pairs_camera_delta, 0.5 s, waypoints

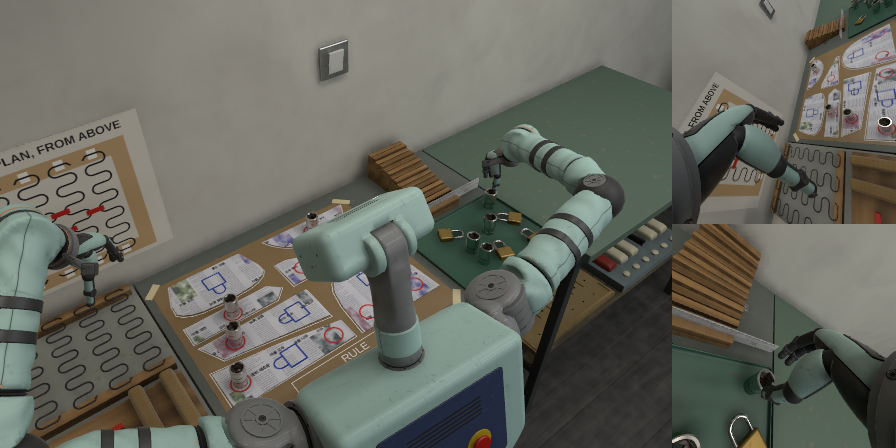R 413 -116 1506, 3 76 65, -10 -65 75, 44, tips 12 11 105, 18 67 105, 3 67 105. L -378 88 924, 3 76 65, -13 65 -75, 81, tips 13 10 103, 18 -89 104, 3 -90 105. Base. Camera 1800, -3 -76 -65

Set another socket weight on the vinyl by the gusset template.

R: position x=+10 y=+11 z=+12 rotation rx=+0.1 ry=+0.2 rz=-0.2 grip=+1 thumb thumb_x=+0 thumb_y=-1 thumb_z=+0 index index_x=+0 index_y=+1 index_z=+0 | L: position x=+0 y=+0 z=+0 | base forward=+0 left=+0 turn_left=+0.0
